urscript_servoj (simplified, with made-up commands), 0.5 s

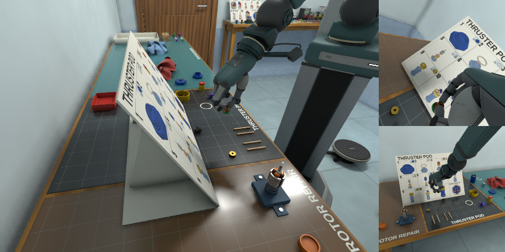R joints 18 34 110 -5 0, 623 -162 120, 7 -2 -100, 95 -30 7, 2, tips 18 34 106, 19 57 108, 6 44 63. Torso joints 660. Base. Camera 1003 28 370, -63 -50 -59, -63 77 2
servoj([0.3055, 0.5871, 1.9241, -0.0863, -0.0051])
rq_move(250)
set_thumb([0.018, 0.034, 0.106])
set_index([0.019, 0.057, 0.108])
set_middle([0.006, 0.044, 0.063])
set_torso([0.660])
set_base([0.000, 0.000, 0.0000])

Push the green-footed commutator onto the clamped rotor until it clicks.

servoj([0.1127, 0.6229, 1.8433, -0.0400, 0.0001])
rq_move(255)
set_thumb([0.018, 0.038, 0.104])
set_index([0.020, 0.051, 0.105])
set_middle([0.006, 0.044, 0.064])
set_base([0.000, 0.000, -0.0003])
